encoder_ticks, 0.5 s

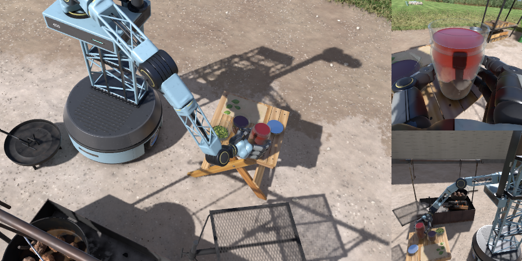R joints -68 97 13 47 76 61 -50, 55 901 585, -82 47 -31, 50 87 0, 85, tips 0 -56 176, 30 51 178, 0 53 178, -30 51 178. Torso joints 475. Camera 1016 889 1937, -53 -17 -83, -41 91 7
1270,3154,2192,2579,2915,2747,1480,85,0,-56,176,30,51,178,0,53,178,-30,51,178,475

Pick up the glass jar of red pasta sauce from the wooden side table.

1280,3109,2200,2635,2914,2740,1470,70,0,-25,171,30,34,176,0,34,176,-30,34,176,475
